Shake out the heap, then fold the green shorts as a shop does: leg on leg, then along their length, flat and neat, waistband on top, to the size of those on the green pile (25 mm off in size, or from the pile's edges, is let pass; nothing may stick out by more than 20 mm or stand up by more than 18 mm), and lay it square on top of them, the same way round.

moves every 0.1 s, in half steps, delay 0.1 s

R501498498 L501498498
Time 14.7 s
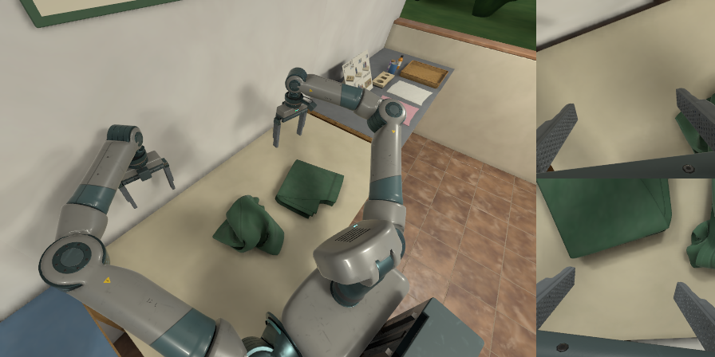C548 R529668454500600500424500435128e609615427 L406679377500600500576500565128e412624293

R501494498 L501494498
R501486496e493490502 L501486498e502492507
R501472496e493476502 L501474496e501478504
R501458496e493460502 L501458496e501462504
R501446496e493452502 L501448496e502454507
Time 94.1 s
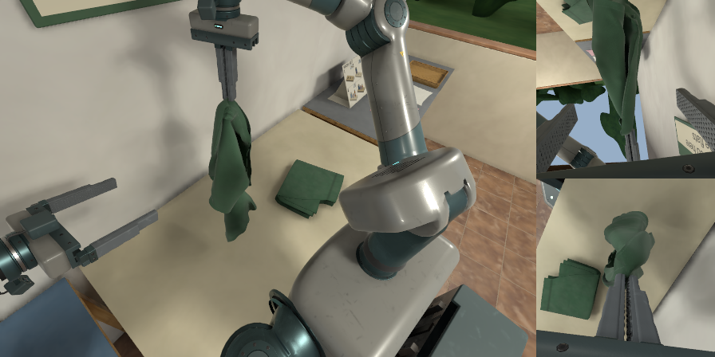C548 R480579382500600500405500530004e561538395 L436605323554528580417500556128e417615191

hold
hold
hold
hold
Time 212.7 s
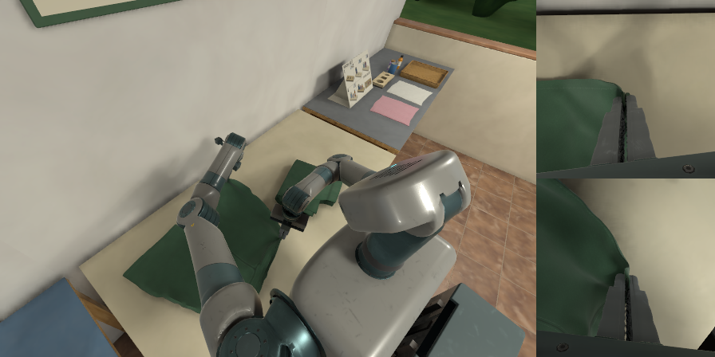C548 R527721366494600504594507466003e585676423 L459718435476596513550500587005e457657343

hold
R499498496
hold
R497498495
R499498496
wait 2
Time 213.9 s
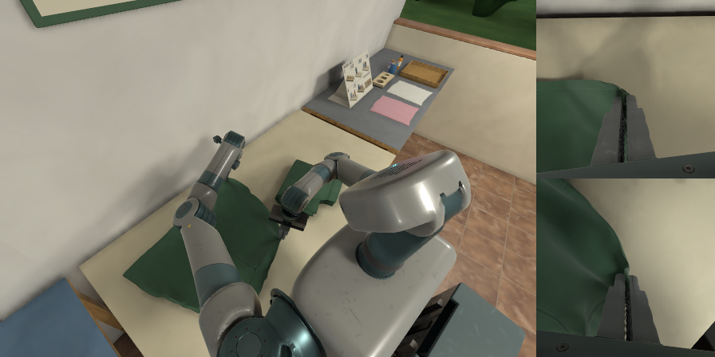C548 R525719364494600504597507476003e580673424 L458714433476596514550500587005e453657341

R481464470501458496500e433426519 L471442455
R482466468501456496500e435436511 L471448453
R482468466501456498500e438438506 L470450450501502502500
R481472464501458498500e435438501 L468454448
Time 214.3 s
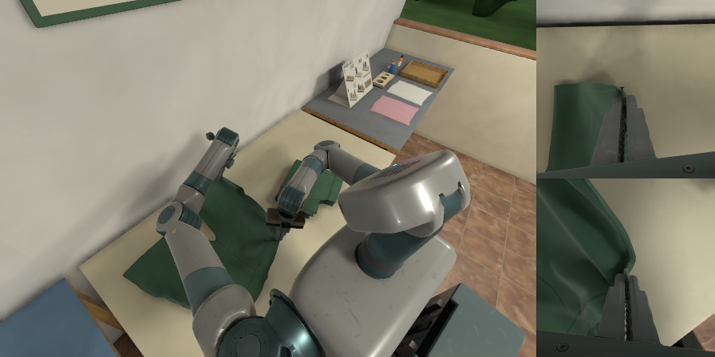C548 R522713359495600504600505501003e567661427 L453704426476596515551499586005e444654336

R479472461502460499500e435446497 L463456445502502501500
R478474459502460499500e435460487 L462460440e445488456
R475476456502460499500e436470483 L459464437502500499500e437474450
R473480455501460498500e434458482 L459466435e436466446
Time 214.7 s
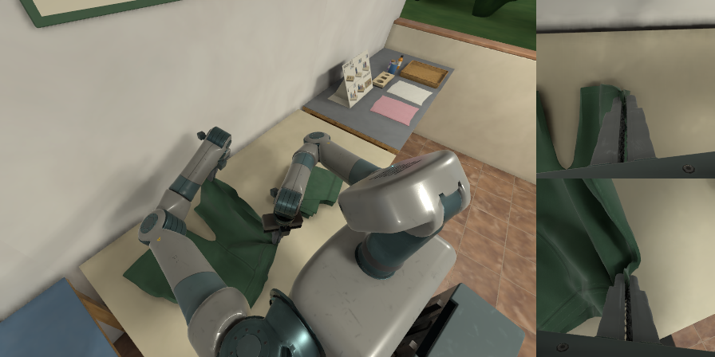C548 R518708353494600504596504527003e554652426 L447697417475595517552498585005e434653328

R470482457501462498500e434444482 L457470435502500499500e431458440
R472484457501462498500e437450479 L457474435503500497500e439470436
R472486457501462498500 L457478435503502497500e445482435
R475488456501462498500 L459482435503502495500
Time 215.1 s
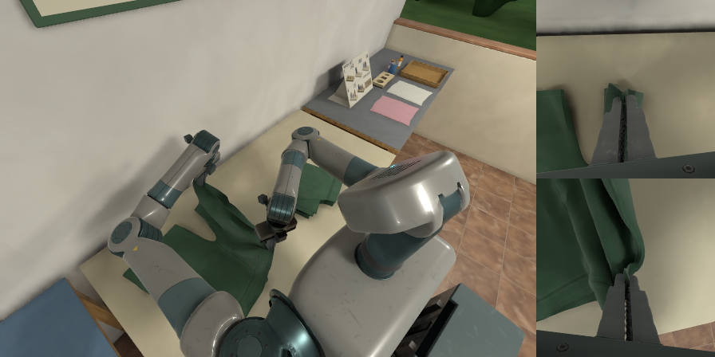C548 R513705346495600504587503549003e542643422 L439692406476595519552496585005e422647317

R475490456502464499500 L459484435505502495500
R473490455502464501500 L457486435506500493500
R473492455502464501500 L457488435506500493500
R472494457500464500500 L457492435506500493500
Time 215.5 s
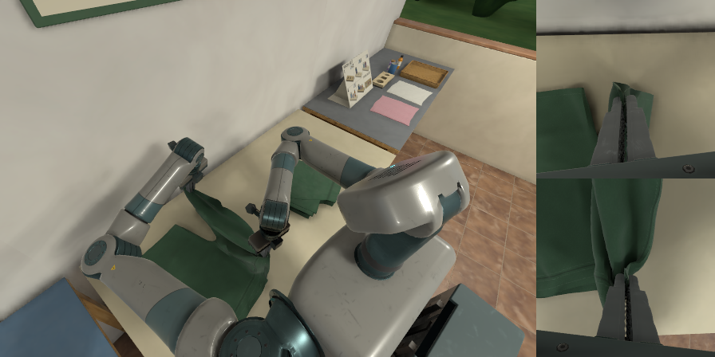C548 R508703338495600504574501568003e532641416 L432689394479595523553492585005e413648304

R474498458501464498500 L459496437505502495500
R474500458502462499500 L459498437506502493500
R475500456502462499500 L459502437506502493500
R473502455502462501500 L459504437506500493500
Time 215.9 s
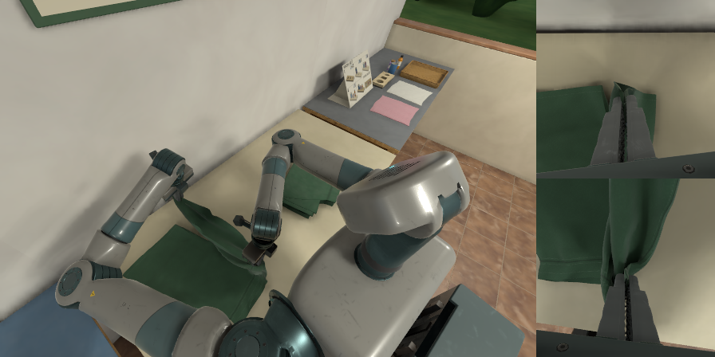C548 R503703330495600504557499582003e523639410 L424688383483595526553486584005e407649289

R473504455500462500500 L459506437506500493500e478504411
R472506457500460500500 L461508438508500494500e481500410
R474506458502460499500 L461508438508502494500
R474508458502460499500 L461514438506502491500
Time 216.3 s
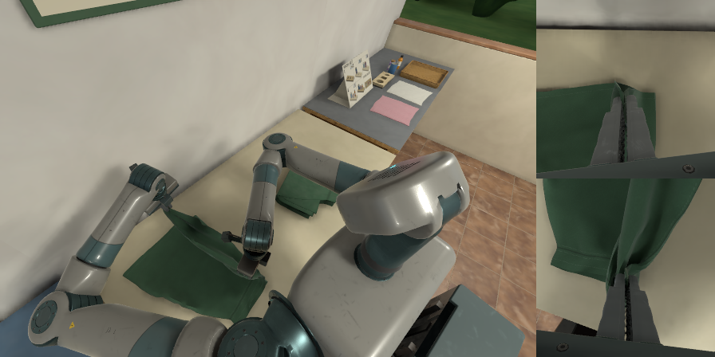C548 R498704323495600504538498592003e516638402 L417689373487594530552481583005e403650273

R475510456502458499500 L458516439506502491500e497516412
R474514458500458500500 L460524440506502491500e502520414
R476518458500458500500 L462528442506502491500
R477520463502458499500 L463532445506502491500
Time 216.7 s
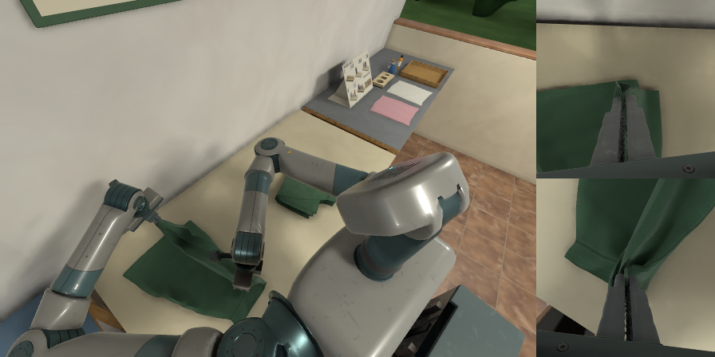C548 R492706315495600504510496599003e510638395 L408693360492593535552474581005e402652256

R479522463502458499500e479514463 L465534447506502491500
R480522466502458499500e482514468 L468536450506502491500
R482524468500458500500e487518472 L469536454506502491500
R483526471500458500500e485510469 L472540457506502491500
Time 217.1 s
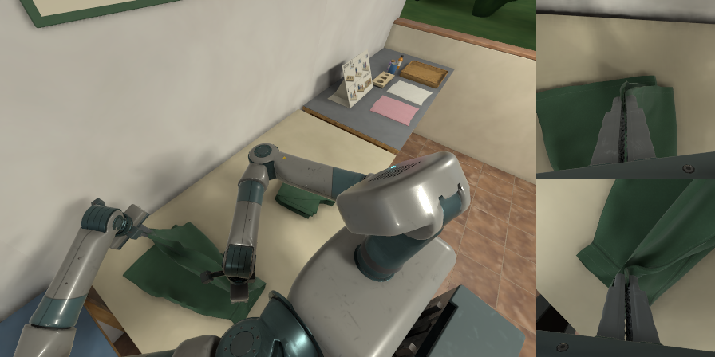C548 R487710308495600504484495599003e506639388 L402699351498592539552468579004e403653241

R485528471501458498500 L474544460506504491500
R486530474502458499500 L475548462506504491500
R488530476502458499500 L478550467506502491500
R491526481502464501500 L483544473506502493500
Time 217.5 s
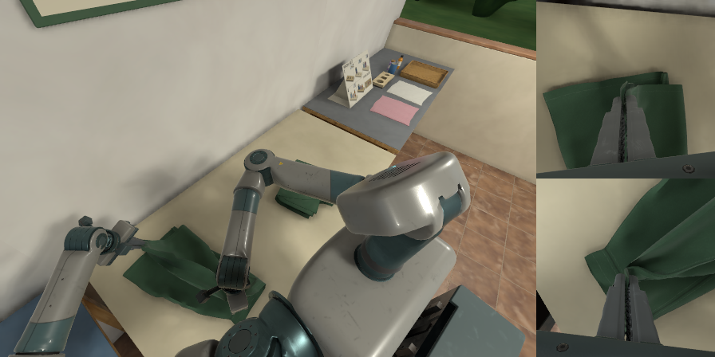C548 R484715303495600504459494591003e503641383 L396708343504591542551462577004e405654231

R493522486500472500500 L489534480
L495518488502500499500
L499506496
R502500501500498500500
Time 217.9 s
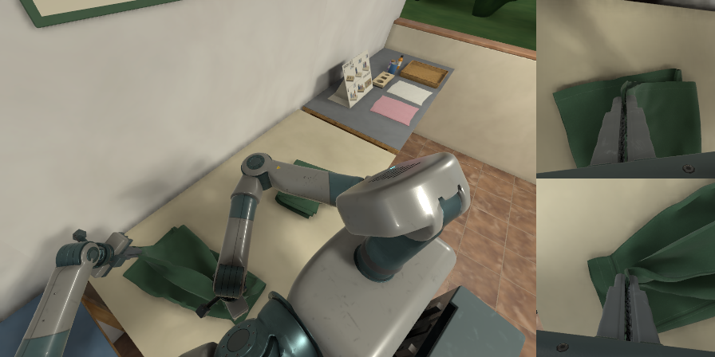C548 R482720300494600504443494582003e502642380 L393715339508589545551458575004e407655226

hold
hold
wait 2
R506496502 L504496501
L505496503
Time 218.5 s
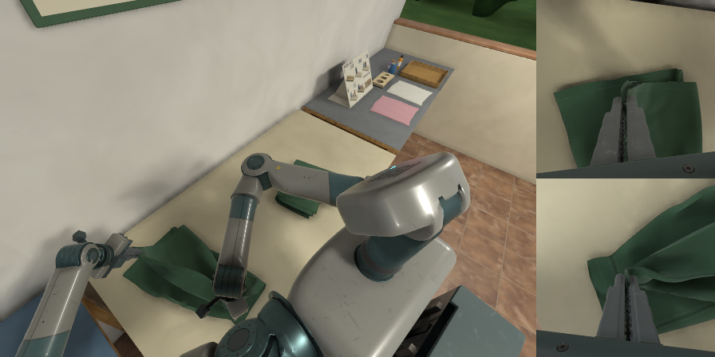C548 R482720300494600504443494582003e502642380 L393715339508589545550458575004e407655226

R506498502
hold
hold
hold
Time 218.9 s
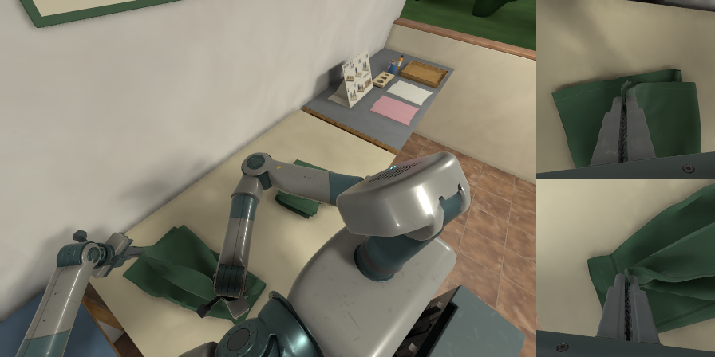C548 R482720300494600504443494582003e502642380 L394715340508589545550458575004e407655227

R502504501502496501500 L500506500503502497500
R501510504504490501500 L498514501508502492500
R500518506503484503500 L495524503511504489500
R498522506505482503500 L494530500514504487500
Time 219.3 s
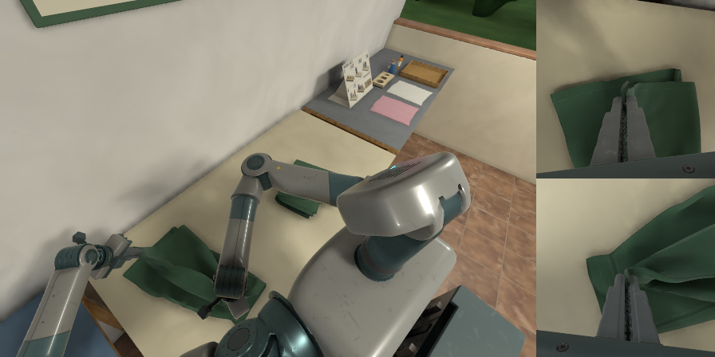C548 R482721301494600505440492580003e502642380 L393717340511588547550454574004e407656226

R498524506505480503500 L492532500514504485500
R499524504505478505500 L493532496514504485500
R497524503505480505500 L492534492511502490500
R498524501505482503500 L490534489
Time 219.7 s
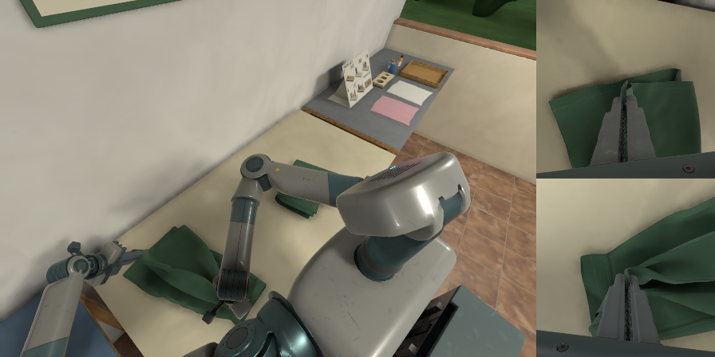C548 R482726302491599507431488571003e501642379 L391723340520582554547444568004e409659225

R496522501505482503500e497512487 L491534487
R494520498505482503500e501522490 L490532483
R494516498505486505500e504530493 L492528483
R497512497503490503500e505530491 L493520488
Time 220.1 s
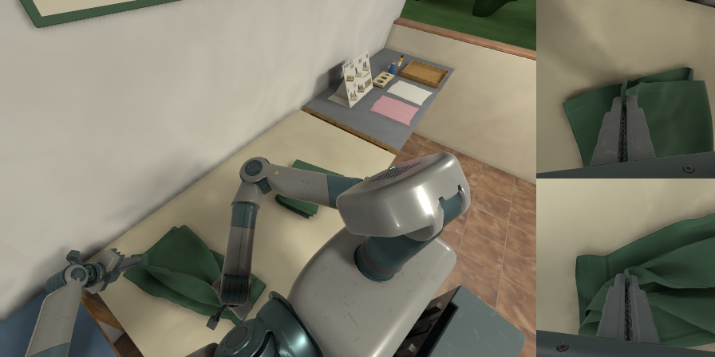C548 R480730302488599509424485563003e501644377 L389729337521581555547442567004e410662224

R499508498503494503500e503520495 L498510491
L501502496
hold
R502498501
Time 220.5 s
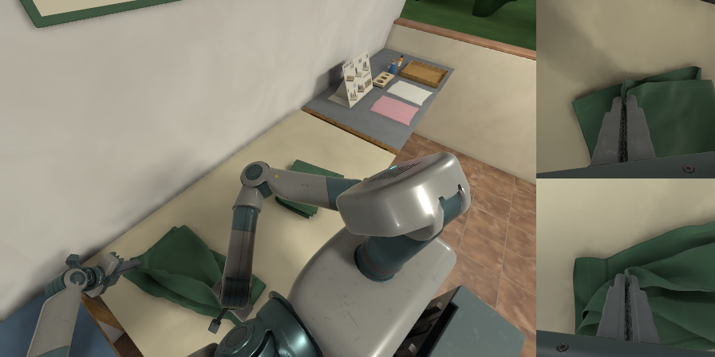C548 R480732301486598510422482560003e502648376 L388731336521581555546442567004e411662223

hold
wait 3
R505488505498508499500 L505480505498500501500
R505476512496518501500 L508462510497498505500
R507464520495530503500 L509440519494496509500
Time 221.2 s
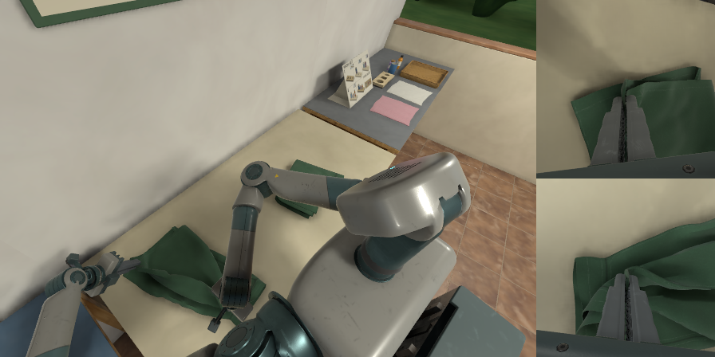C548 R480731302486599510423483562003e502648377 L389730336521581554547443568004e411662223

R510456523495538505500 L513430522493496511500
R512454526493542502500 L516424527493496512500
R514454526493544502500 L517428529493496512500
R514458526493544502500 L520432532491496512500
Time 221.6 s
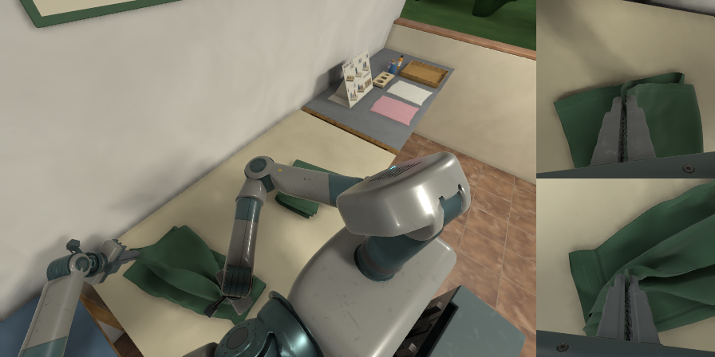C548 R481724306486599509437484576003e504647382 L390720340515584552548448571004e408658225

R516460525495544503500 L522436535491496510500
R518462526495544503500 L525438538491496510500
R519462524495544503500 L527440538493496511500
R519464524493542502500 L530442541493496511500e484486558
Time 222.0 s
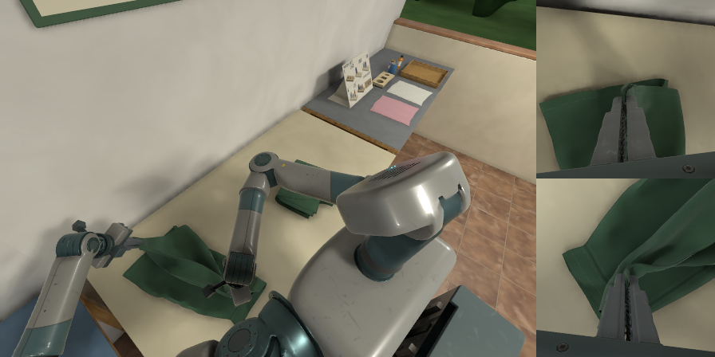C548 R483716311487599509464487592003e507647387 L394707347507588547550457575004e406655231

R520466526493542502500 L532446544491498510500
R522468527493544502500 L533450548491498510500
R523472529495544503500e515482529 L534456551491498512500
R523474531495544503500e513464530 L538460552491498512500
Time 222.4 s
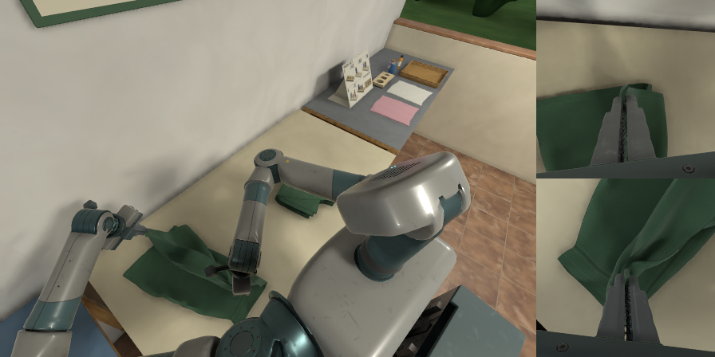C548 R486710316488599508490491599003e511648392 L399698355500591542551464578004e403653242

R524476533496544501500e517464538 L541464555491498510500
R528478536494544500500 L544466559491498510500
R529478537494544500500 L547468564491498510500
R531480539496544501500e530484541 L548470567491498510500
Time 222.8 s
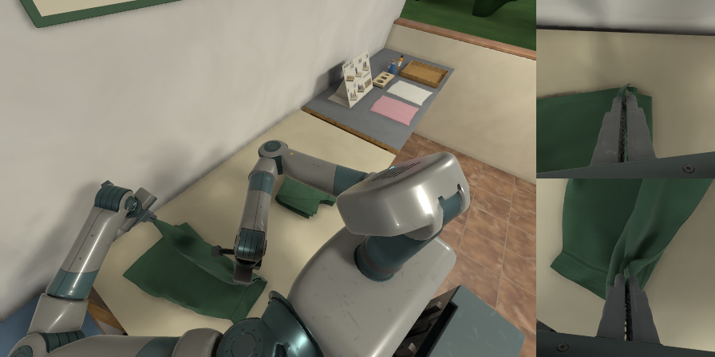C548 R490707322489599508517494598003e514643398 L406692365494593537552472581004e402652257

R531484539496544501500e528468541 L550474567491498510500
R531486539495544503500e534470544 L551480565491498510500
R533490540496542501500 L551486565491498510500
R533492540496542501500 L550490567491498510500
